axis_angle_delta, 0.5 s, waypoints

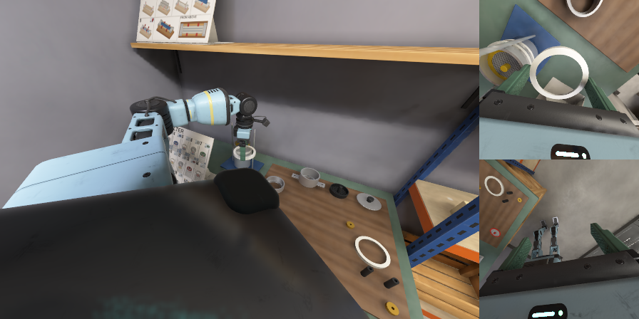R 431 -259 483, 0 -1 -100, 0 -100 1, 110. L 359 594 192, 0 -1 -100, -57 -82 1, 99. Base. Head 64 38. Camera 84 78 599, 34 71 -62, 90 -44 0

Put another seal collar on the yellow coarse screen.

right position: 0.0 0.0 0.0; rotation: 0.87 0.46 -0.15 0.3
left position: -0.5 6.0 1.4; rotation: 0.97 0.18 0.19 0.5; gripper: 9.2
base: 0.0 0.0 0.0
head: -0.1 0.0
